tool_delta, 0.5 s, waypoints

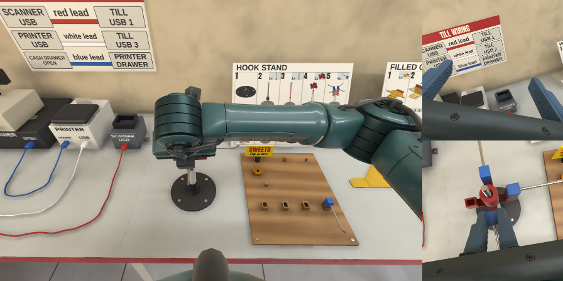R -52 340 330, -4 84 53, 100 0 7, 15. L -362 95 275, 18 7 98, 88 43 -19, 110. Base. Head 0 42. Camera 541, 0 67 74, 100 0 0

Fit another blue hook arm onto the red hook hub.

R494500510500500500485 L500500500 B500500500 E501500
